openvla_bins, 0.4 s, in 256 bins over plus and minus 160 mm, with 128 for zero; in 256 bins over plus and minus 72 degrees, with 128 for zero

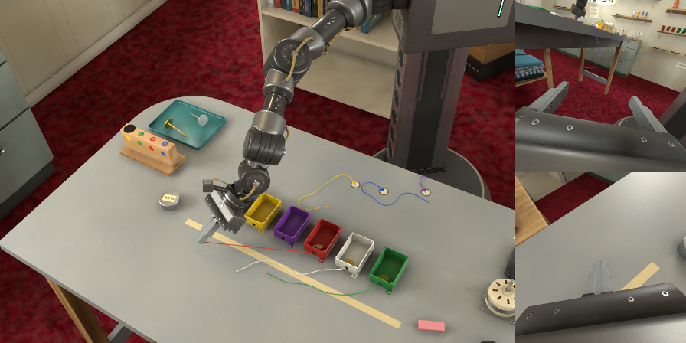R -137 164 1449, -62 74 27, -47 -62 63, 0. L 784 50 1661, -98 9 20, 8 -72 69, 110. Camera 2062, -8 -67 -73

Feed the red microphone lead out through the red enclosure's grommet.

130 128 128 128 128 128 0 127 128 128 128 128 128 255
